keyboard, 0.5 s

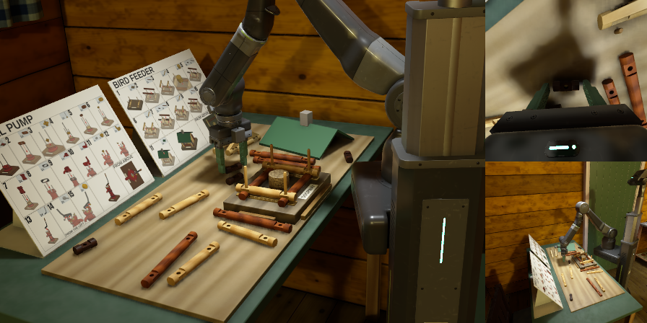R -65 638 1497, 0 100 0, 78 0 63, 65. Base. Camera 669, -2 39 92, 100 6 0

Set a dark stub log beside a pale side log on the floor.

> d1 f2 x20
